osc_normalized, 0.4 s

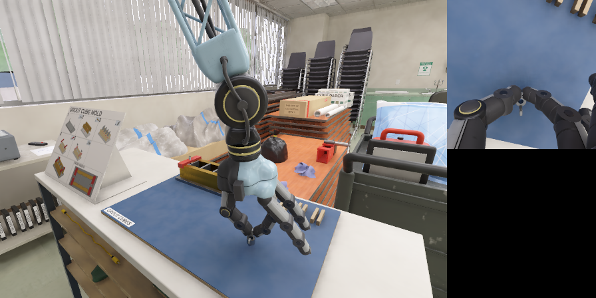R 646 -111 917, 16 0 -99, 46 -89 7, 0, tips 0 -11 175, 30 106 171, 0 9 177, -30 106 171. Camera 338 -356 1220, 65 70 -31, 73 -68 -2

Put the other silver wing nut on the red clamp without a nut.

[0.085, 0.315, 0.130, -0.003, -0.002, 0.694, 1.00, 0.000, 0.000, 0.000, 0.000, -0.018, 0.010, 0.000, 0.000, 0.000, 0.000, -0.015, 0.009]
